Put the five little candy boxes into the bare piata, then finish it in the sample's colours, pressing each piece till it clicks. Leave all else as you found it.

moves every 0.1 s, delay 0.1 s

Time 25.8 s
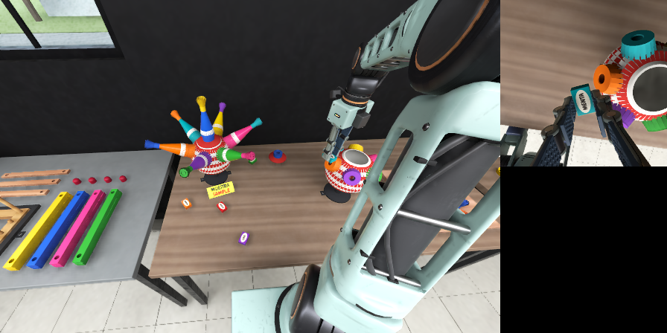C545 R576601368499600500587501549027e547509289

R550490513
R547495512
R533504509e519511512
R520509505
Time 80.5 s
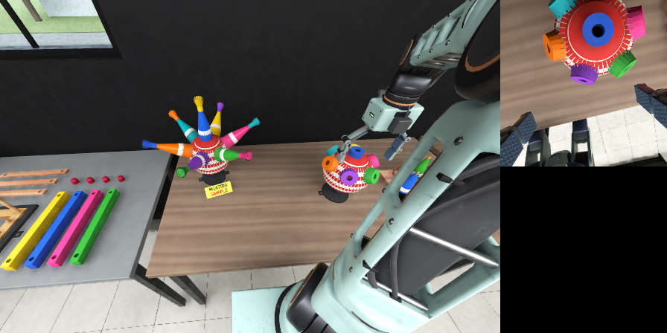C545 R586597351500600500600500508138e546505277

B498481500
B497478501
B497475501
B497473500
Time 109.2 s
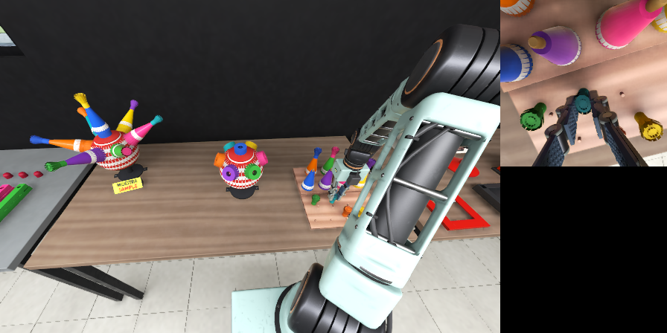C545 R587654360500600500600500503020e561520304

R508458512
R511454516
R513453518e500496492
R515457521
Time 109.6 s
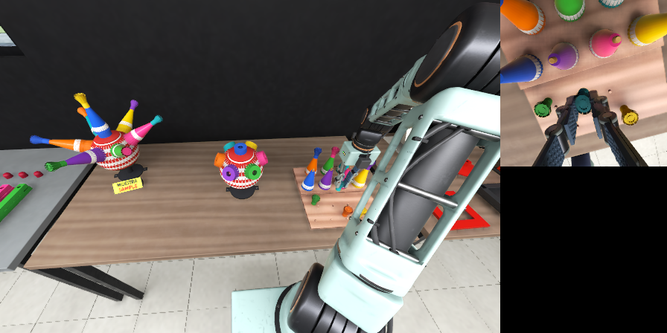C545 R591632366500600500600500503019e559516299

R519462526
R523473531
R524485532
R518500524
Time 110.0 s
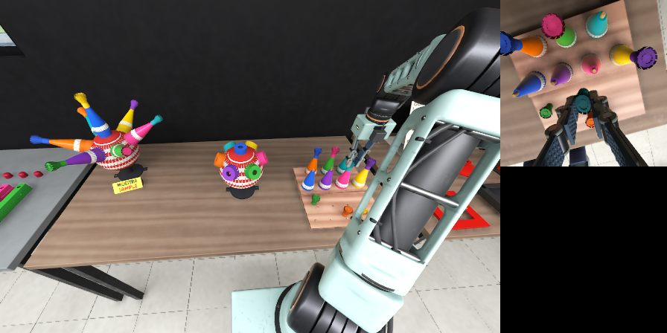C545 R599619377500600499600500503019e564522305

R510511513
R504509505
R501503501
hold
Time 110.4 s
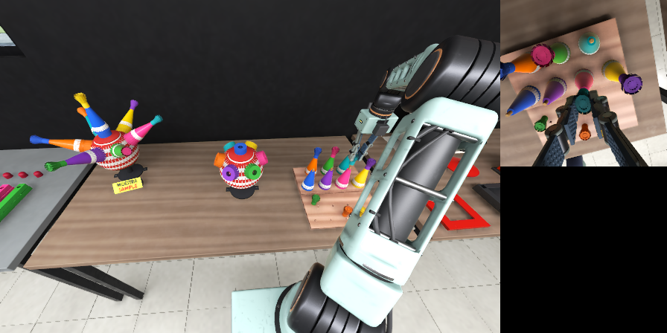C545 R603622382500600500600500503019e566525309

hold
R500505498
R499509496
R500510496
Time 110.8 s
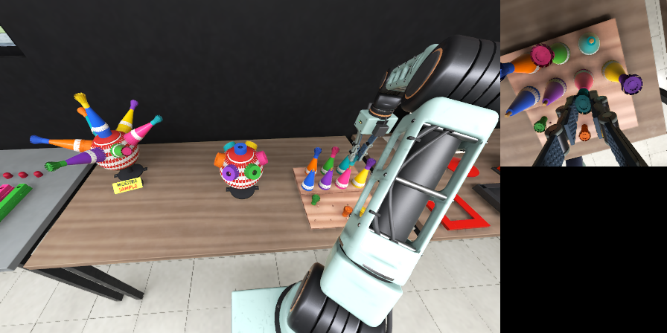C545 R603624382500600500600500503019e566525308

R500510498
R500511500
R500511500
R500510500
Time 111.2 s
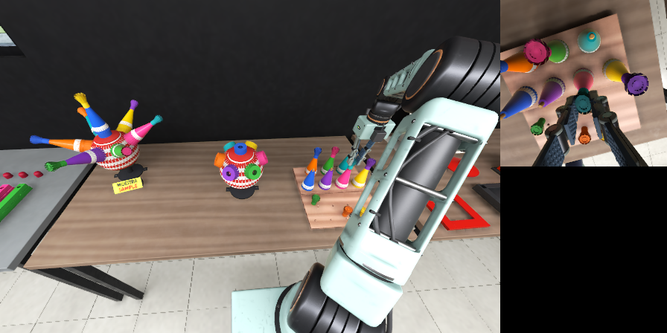C545 R603628381500600500600500503019e566526309

R500509500
hold
R500509500
hold
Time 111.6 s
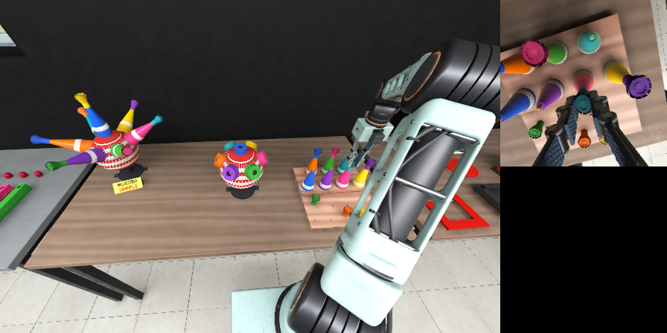C545 R604629382501600500600499503019e567526310

hold
R499504499
R499501499499500501521
R499500499
